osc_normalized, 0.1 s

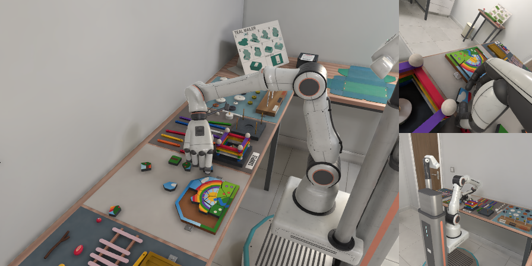R 468 167 8, -8 0 -100, -44 90 4, 19, tips 24 38 155, 25 93 157, 9 62 102, -14 57 91, -30 56 82. Camera 87 960 787, 38 -73 -57, -89 -46 -1

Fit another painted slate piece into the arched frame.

[-0.001, 0.005, 0.003, 0.000, 0.000, 0.000, 0.95, 0.004, 0.016, -0.003, 0.000, -0.015, 0.001, 0.000, 0.000, -0.014, 0.000, 0.001, -0.012, 0.000, 0.006, -0.011]
